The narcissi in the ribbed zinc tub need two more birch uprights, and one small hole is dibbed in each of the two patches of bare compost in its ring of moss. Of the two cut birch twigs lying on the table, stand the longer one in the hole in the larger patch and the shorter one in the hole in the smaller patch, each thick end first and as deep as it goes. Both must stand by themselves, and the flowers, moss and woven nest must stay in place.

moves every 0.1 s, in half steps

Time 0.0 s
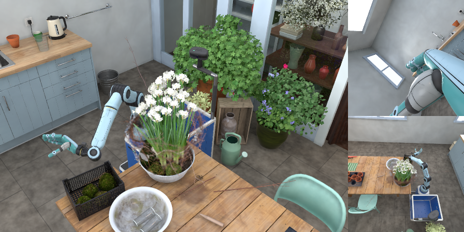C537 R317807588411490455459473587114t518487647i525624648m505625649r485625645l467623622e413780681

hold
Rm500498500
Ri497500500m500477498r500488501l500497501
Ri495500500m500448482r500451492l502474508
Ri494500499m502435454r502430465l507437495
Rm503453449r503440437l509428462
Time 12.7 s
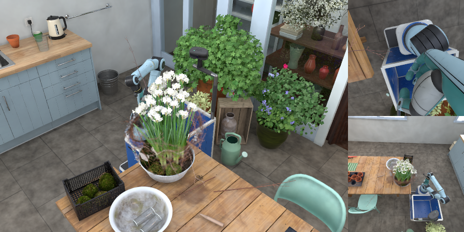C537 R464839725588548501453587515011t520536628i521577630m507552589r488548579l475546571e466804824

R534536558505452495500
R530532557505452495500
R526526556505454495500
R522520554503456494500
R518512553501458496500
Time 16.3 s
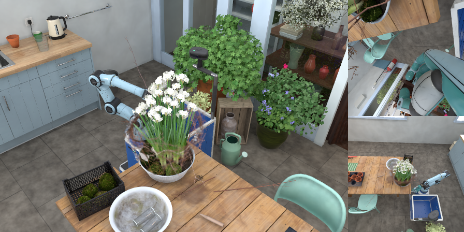C537 R514828706590465474532594487011t520536628i521577629m507552589r488548579l475546571e357809777

R519504485529508492500
R526506478542512490500
R532512473553516486500
R539518468563518483500
R544522462572522481500
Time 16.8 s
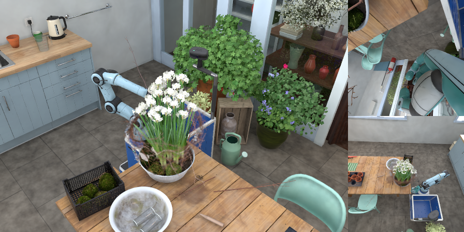C537 R519830701584469455540591513011t520536628i521577629m507552589r488548579l475546571e364803774

R549528459580526480500
R553536457586530477500
R557546456593532476500
R559552454599536475500
R563560455603538473500
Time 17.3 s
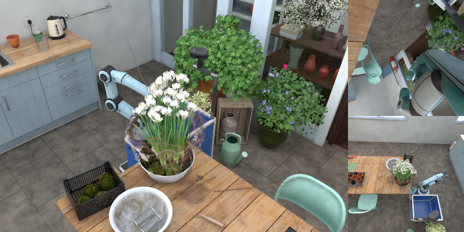C537 R530839690567496426561560552011t520536628i521577630m507552589r488548579l475546571e381794767

R565568457605542471500
R567574460606546469500
R566580463608548468500
R566582465606550467500e596502454
R564584467604550467500e594508454
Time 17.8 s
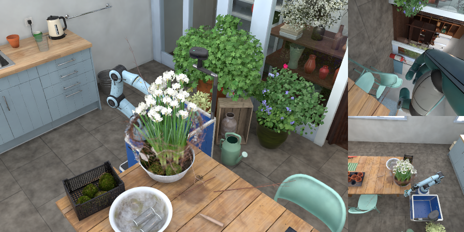C537 R543857681545547424586499550011t520536628i521577630m507552589r488548579l475546571e403789757

R561584469600550469500e590514453
R557584470596550470500e586516454
R553580472589550471500e579520457
R549576473583550472500e573524460
R544570476577548473500
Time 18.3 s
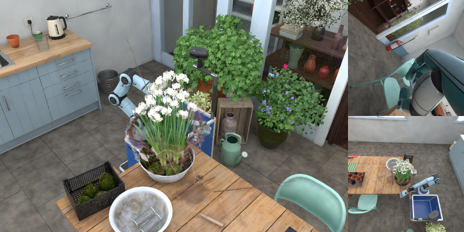C537 R555876676536582456592460500011t520536628i521577629m507552589r488548579l475546571e422790747

R538566477569544474500
R532558478560540477500
R525550480550536479500
R521542483541530484500
R514534486532524487500
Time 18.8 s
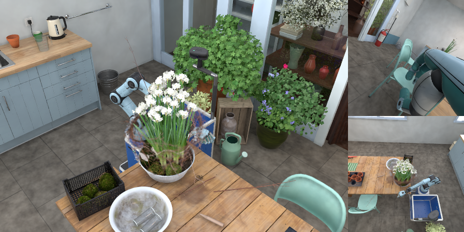C537 R562889673541590484578457455011t520536628i521577629m507552589r488548579l475546571e433795740

R510524489524516491500
R505514493513510494500
hold
hold
hold
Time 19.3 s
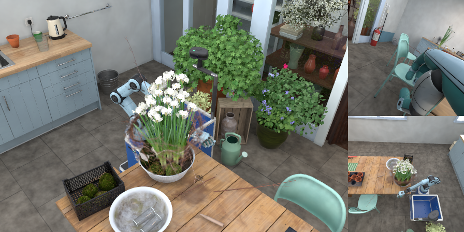C537 R563892672544589491573459445011t520536628i521577629m507552589r488548579l475546571e435796739

hold
Re491516505
Re484530510
Re480538511
Re482536511
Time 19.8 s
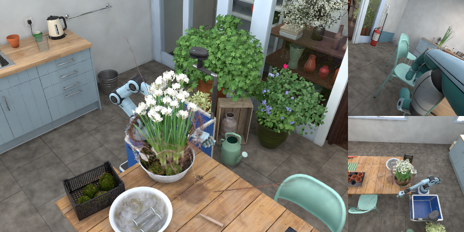C537 R563892672544589490573459445011t520536628i521577629m507552589r488548579l475546571e433800740

Re484532510
Re487528508
hold
hold
hold
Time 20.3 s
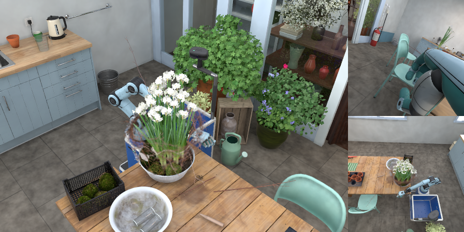C537 R563892672544589490573459445011t520536628i521577629m507552589r488548579l475546571e431805741

hold
R509500491493498505500
R521500479488494510500
R542508466483492516500
R557518458483492518500
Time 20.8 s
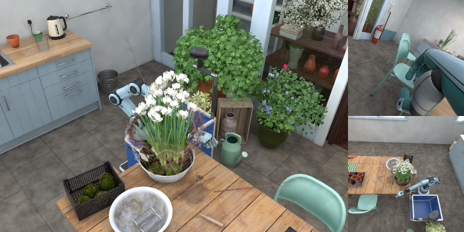C537 R568893668538591486577460450011t520536628i521577630m507552589r488548579l475546571e435804739

R567530456485492518500
R571538456487492516500
R571544458490494515500
R571550460492494513500
R568554462492496511500
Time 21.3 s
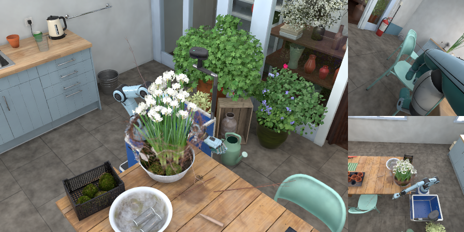C537 R582901659528594480584466457011t520536628i521577630m507552589r488548579l475546571e453807728

R566558463494496511500
R564562467495496509500
R561566469495498509500
R557570470495498509500
R555574472497500510500
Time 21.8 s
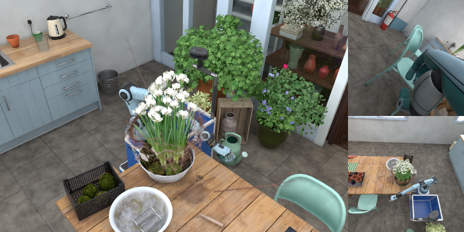C537 R595915652520595478587472460011t520536628i521577629m507552589r488548579l475546571e469816720

R553574474497500510500e568554468
R550578475497500510500e570554468
R550580475497502510500e569554470
R548580475497506510500e571554472
R547570471498516512500
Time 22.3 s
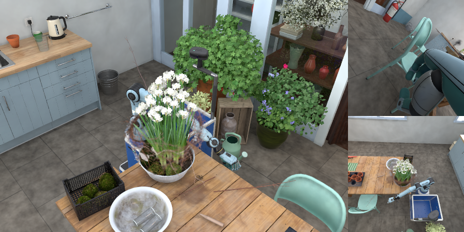C537 R605932646512596476589479459011t520536628i521577629m507552589r488548579l475546571e485826712

R546550466498526512500
R537508467500536510500
R527464472503542507500
R513426480506546501500
R506408485507546497500
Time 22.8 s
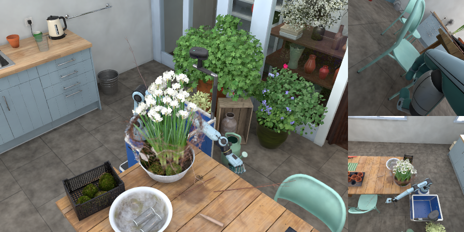C537 R610929640500597477575485436011t520536628i521577629m507552589r488548579l475546571e497829710

R503404492507546493500
R503406496507548491500
R502414500507548491500
R506422503508546489500
R510434503508546489500
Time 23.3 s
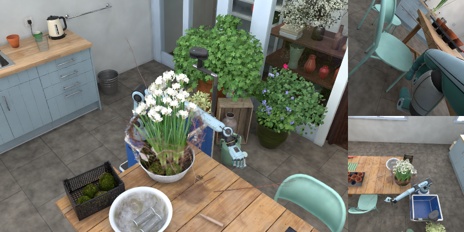C537 R611912640500599483548485414011t520536628i521577629m507552589r488548579l475546571e497824713

R512444504506546489500
R514454504506546489500
R516464504504546488500
R518474503502546488500
R518480501500546490500
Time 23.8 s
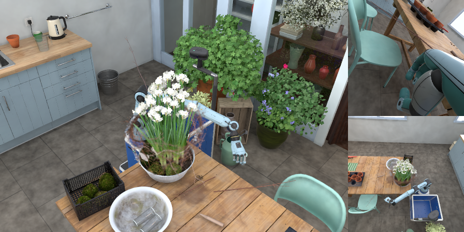C537 R615903640504599486515485402011t520536628i521577629m507552589r488548579l475546571e503824714

R518488499496546489500
R517492496491546493500
R515498492485546494500
R512500486480544497500
R509502483474540500500
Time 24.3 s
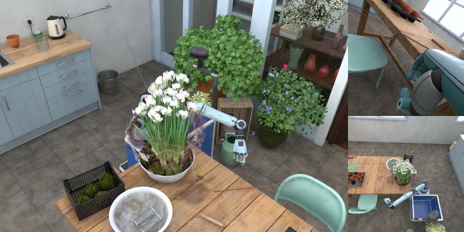C537 R618902638503597476481477405011t520536628i521577629m507552589r488548579l475546571e514832714

R505502479469536505500e563550499
R502500474464530509500e561544497
R501498470462526512500e559548497
R503492466457518514500
R508488463455514513500e550552493
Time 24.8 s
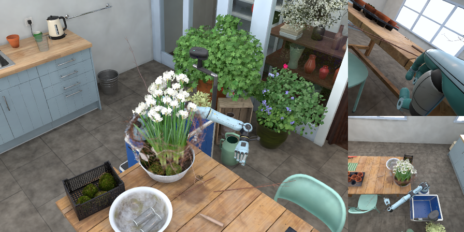C537 R618900631490587452466452419011t520536628i521577630m507552589r488548579l475546571e526842713

R514482458454508513500e548544491
R521480453453502515500
R528478446453494515500
R536478439453488515500
R543478432455482513500
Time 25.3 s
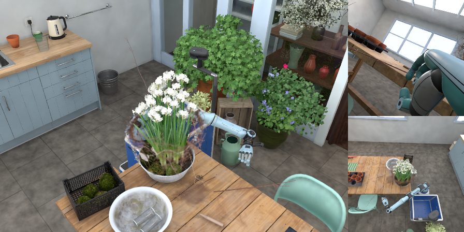C537 R623895619483566427473425439011t520536628i521577630m507552589r488548579l475546571e535852711

R550478427459478514500e521538467
R555480419463472517500e516530460
R557482416467466517500
R558486412471464520500
R557488416475462520500
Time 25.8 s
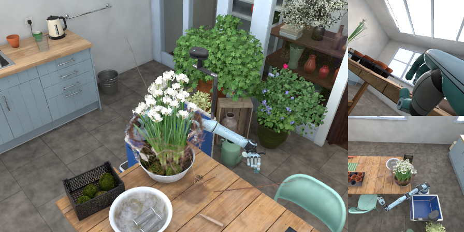C537 R635890601493544411494410456011t520536628i521577630m507552589r488548579l475546571e538861703

R545492430481468519500
R532494448486474514500
R519496470
R508500485495490503500
hold
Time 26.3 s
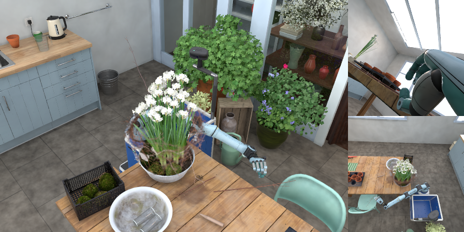C537 R641889593502537407506407463011t520536628i521577630m507552589r488548579l475546571e537864697

hold
hold
hold
hold
R501502492502502502500t500498500i500502500
R505506483
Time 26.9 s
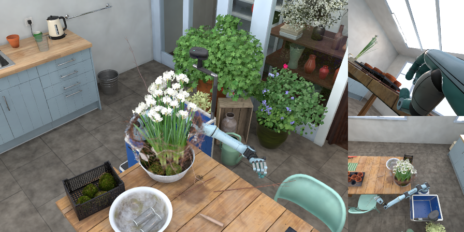C537 R641889592502537407507407463012t520535628i521578630m507552589r488548579l475546571e537864696

R507514469503502505500
R508520459505502505500
R507516456503504505500e514526476
R504514460e514516476
R503512466
